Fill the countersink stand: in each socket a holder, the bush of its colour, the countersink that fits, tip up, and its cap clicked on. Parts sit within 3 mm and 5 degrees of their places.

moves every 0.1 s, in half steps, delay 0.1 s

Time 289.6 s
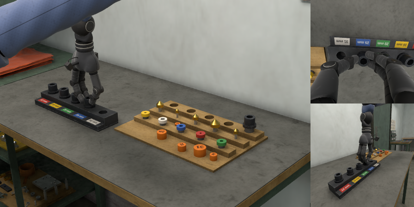C523 R434670662497600505428494569019t500479675i515517677m485525678e491544573

hold
hold
R497500500t500513495i500492498m500486495
Rt500501500i500499500m500500501e497496500
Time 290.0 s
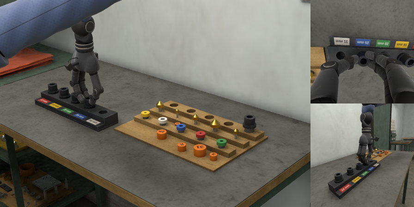C523 R434670662497600505428494569019t500479676i515517677m485525678e491544573

Rt500499500i500501500m500501500
R496498499t500497500i500503500m500502500
R497492500t500497500i500504500m500503500
R499484502t500492500i500512500m500508500
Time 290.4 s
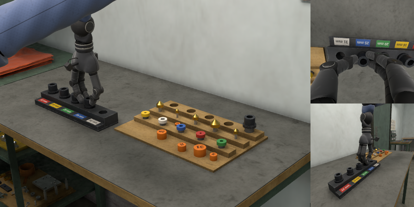C523 R434670662497600505428494569025t500476676i515520677m485528678e490543573

R498470499t500488500i500514500m500511499
R498460499i500512501m500507500
R505460496m500502500
R515470494
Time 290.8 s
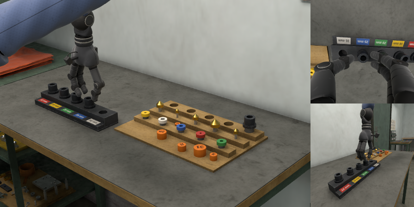C523 R434664662497600505428494569047t500465676i515533678m485537678e490540571

R535482487t500499501
R554492479i500501500
R574496473e517504442
R587498469498500499500e517504435
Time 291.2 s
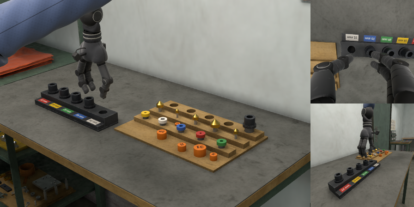C523 R443661658496600505428494569049t500463677i515535678m485535678e492539564

R595498465e518508431
R599498463e516512429
R602496462e515512431
R601498461e513512434
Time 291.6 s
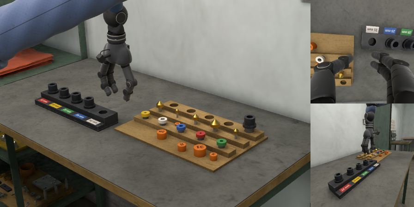C523 R464661651496600505428494569049t500463677i515535678m485535678e495540550

R601496461e510510442
R599498463e507510448
R601496464e505510454
R599498463e505512461
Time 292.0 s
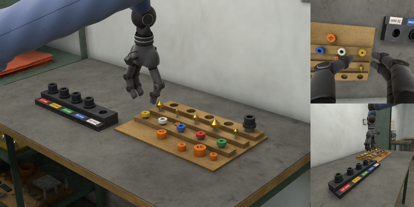C523 R486661643496600505428494569049t500463677i515535678m485535678e497542536

R599496463e505514464
R599498463e503510470
R602496462498502499500
R599496463
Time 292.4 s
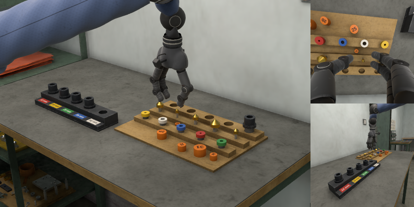C523 R508662634496600505428494569049t500463677i515535678m485535678e498544528

R599496463
R602498462e503508490
R599496463e502506497
R599496463e502506504
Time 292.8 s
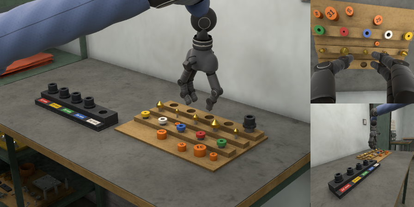C523 R530662626495600504428494569049t500463677i515535678m485535678e498546524

R598496464
R598496464
R591496467
R579498470
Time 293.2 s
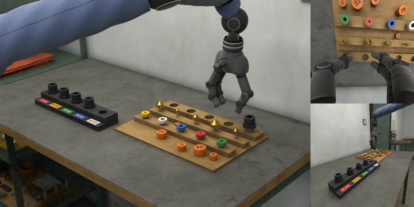C523 R552661618495600504428494569049t500463677i515535678m485535678e499547524

R560498478
R542498485e503504522
R523500490e503502520
R508500496e503508512
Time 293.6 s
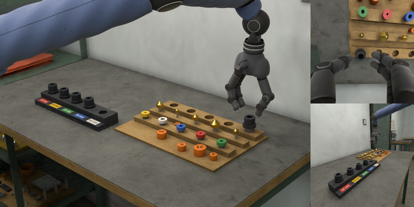C523 R564662614496600504428494570049t500463677i515535678m485535678e499548527

R500504500
R497504500
R497502500
hold
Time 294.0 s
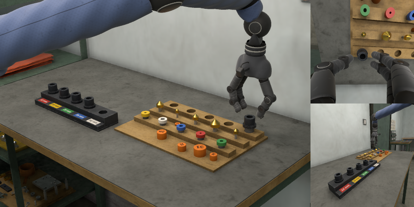C523 R565663613496600504428494570049t500463677i515535678m485535678e499549527

hold
hold
R497504500t500506500i500495500m500495500
R499514502
R499522502t500506500i500495500m500495500
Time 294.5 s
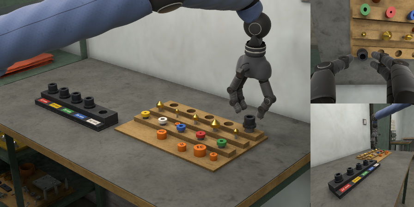C523 R565665614496600504428495570045t500466677i515533678m485533678e500549528

R499526502t500506500i500495500m500495500
R497522500t500506500i500495500m500495500
R497514500t500506500i500495500m500495500
R496506499t500506500i500495500m500495500
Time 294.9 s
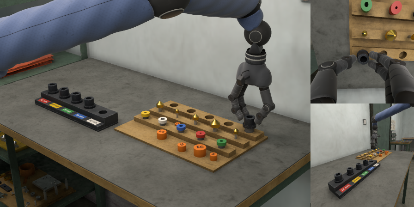C523 R566670614496600504428495570031t500473677i515527678m485527678e501552528

Rt500506500i500495500m500495500
R497498500t500501500i500499500m500499500
Rt500511495i500492497m500492497
Rt500522490i500484494m500483494
Rt500530485i500477491m500477491
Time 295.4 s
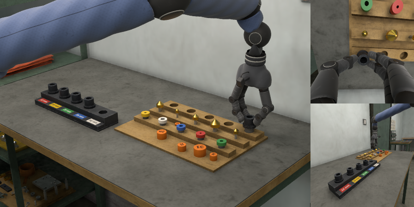C523 R566671614496600504428495570025t500476677i515524678m485525678e501553528

hold
R496490499t500528487
R494482501m500477491
R493462502
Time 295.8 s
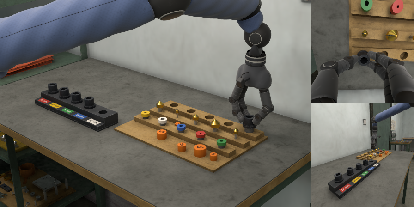C523 R565671614496600504428495570022t500479676i515524678m485524678e501553528

R490444503
R475428506e489466504
R459424511
R438438518
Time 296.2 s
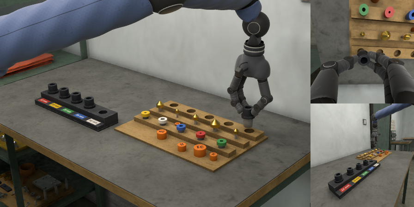C523 R563662614496600504428494570022t500479676i515524678m485524678e499548527

R419458523
R405478528
R397490532e496490495
R393496534
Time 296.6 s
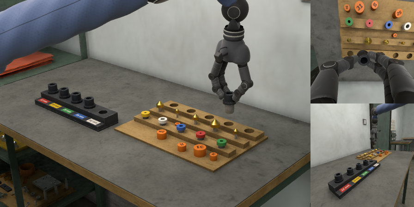C523 R548653619497600504428495570022t500479676i515524678m485524678e497543522

R390494534
R392494533
R392496533e500498510
R389496533e499494517
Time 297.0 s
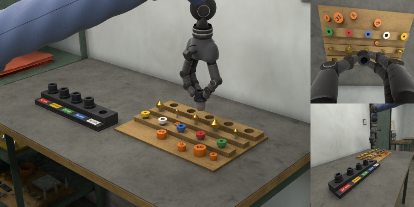C523 R526652626497600504428495570022t500479676i515524678m485524678e496541521

R390494534e500496520
R390496534e500498526
R393496531e500500530
R393496531e499498534
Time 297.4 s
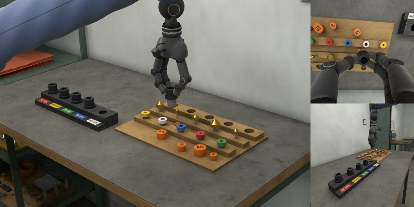C523 R503653633497600504428496570022t500479676i515524678m485524678e496539525

R392496533e499498537
R392496533e498496542
R390496534e496496548
R392496533499498502500e495496552
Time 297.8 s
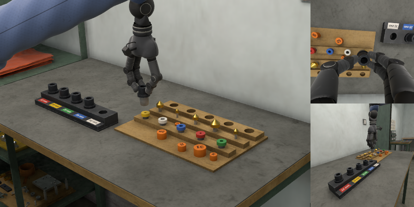C523 R481653640497600504428496570022t500479676i515524678m485524678e495537533

R393494534e494496556
R400494532e494496554
R412496526e493496545
R430500519e495500536
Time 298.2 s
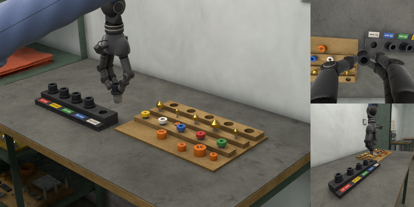C523 R459653647498600503428496569022t500479676i515524678m485524678e493534546

R449504514e499506527
R470512510e505512516
R485522506e507518510
R493526502502500501500e509522505
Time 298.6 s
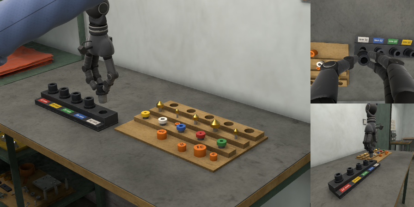C523 R448654650497600503428496569022t500479676i515524678m485524678e492534553

R496524499e509522502
R498514499t500526488i500477491e506512499
R497506500e504508498
hold
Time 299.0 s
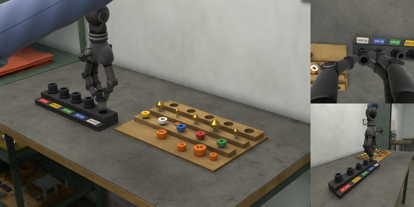C523 R448660650497600503428495569022t500479676i515523678m485524678e493537555

R496498499
hold
hold
hold
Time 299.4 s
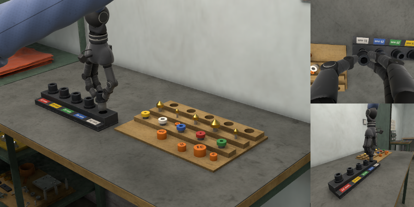C523 R447661650497600504428495569022t500479676i515523678m485524678e493538555

R497498500
R497502500
R497506500
R497506500
R497506500
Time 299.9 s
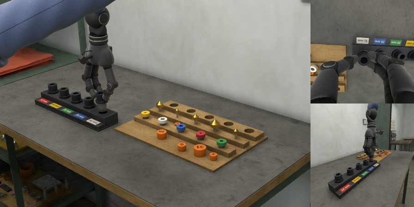C523 R447662650497600504428495569022t500479676i515523678m485524678e493539555

R497504500
R497504500
R497504500
hold
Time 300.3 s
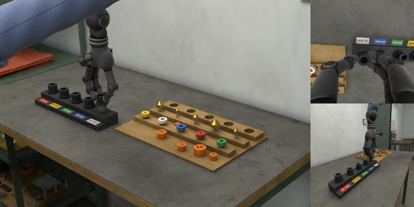C523 R448664650497600504428495569022t500479676i515523678m485524678e494540556

hold
hold
R497502498
R497508498502500501500
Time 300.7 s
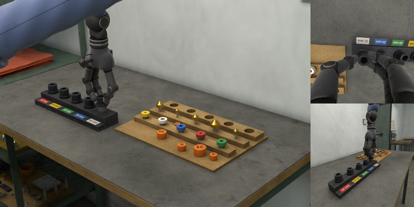C523 R447665650497600504428495569022t500479676i515523678m485524678e494540556

R500516497503500502500
R500522497
R498520499502500501500
R497514500
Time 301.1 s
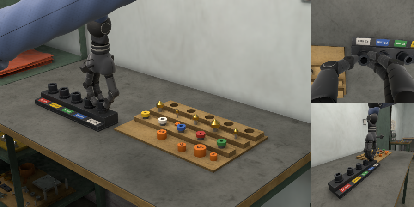C523 R448669650495600505428493569022t500479676i515523678m485524678e496544555

R497506500
hold
hold
R497498500t500520492i500482494m500482493
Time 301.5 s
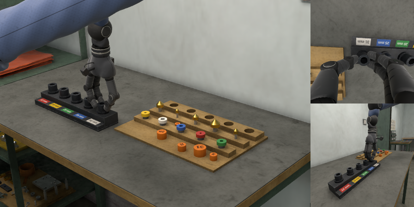C523 R448671650495600505428493569022t500479676i515523678m485524678e496546555

R497500500t500507498i500494498m500494498
Rt500499500i500501500m500501500
R496496499t500498500i500502500m500502500
R496492499t500497500i500503500m500503500
R497484500t500496500i500504500m500503500e498490493
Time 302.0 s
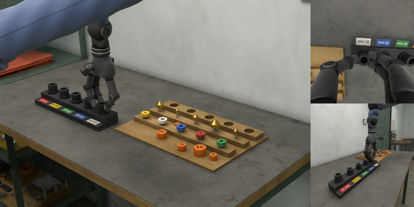C523 R448671650495600505428493569026t500477676i515525678m485526678e496546555

R497470500t500490500i500508500m500507500e496482489
R498458499t500492500i500505500e494478485
R502458497t500494500m500503500
R510468493i500501500
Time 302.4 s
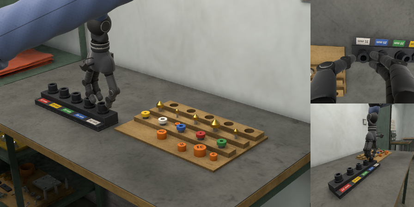C523 R448666650495600506428493569041t500468676i515532678m485532678e495542553

R525482484
R541494473
R559498462e511508440
R577498453e510508425
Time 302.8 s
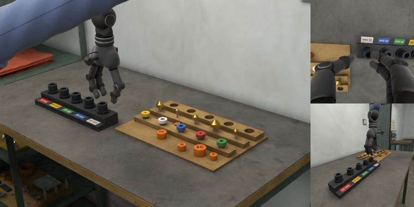C523 R453662646495600506428493569043t500467676i515532678m485533678e496541546

R586496447500500497500e508510420
R590496446e507514422
R591496444e505514425
R592498442e502514428
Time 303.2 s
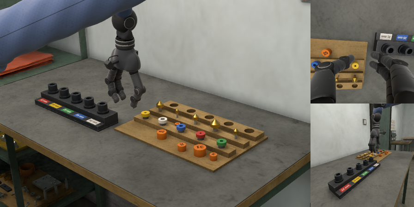C523 R471662636495600506428493569043t500467676i515532678m485532678e497542530

R592498442e500516434
R594496444498502499500e499516439
R591498444e499516446
R591496444e496514449
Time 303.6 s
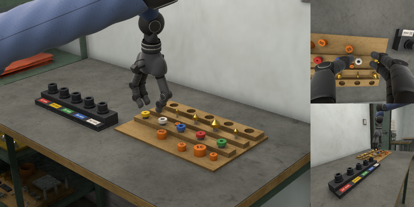C523 R491662623495600505428493569043t500467676i515532678m485532678e497545515

R594496444498500496500e497514452
R591496444e498514460
R584498446e497512468
R575498455e498510476
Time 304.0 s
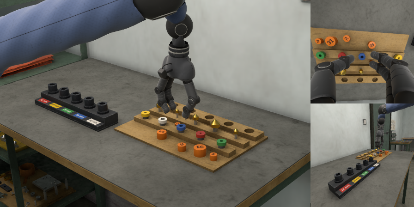C523 R512662611495600505428493569043t500467676i515532678m485532678e496548504

R557500466
R541504476
R522518484
R510526493
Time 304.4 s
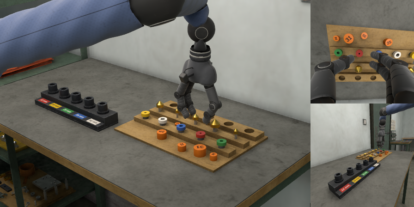C523 R525663603495600505428493569043t500467676i515532678m485532678e496549499

R501530498498500499500
R497528500
R496518502
R497508500
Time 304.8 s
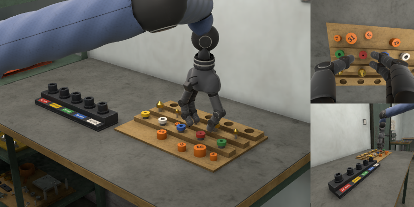C523 R527669602496600504428494569043t500467676i515532678m485532678e497553500

hold
R496498499
hold
hold
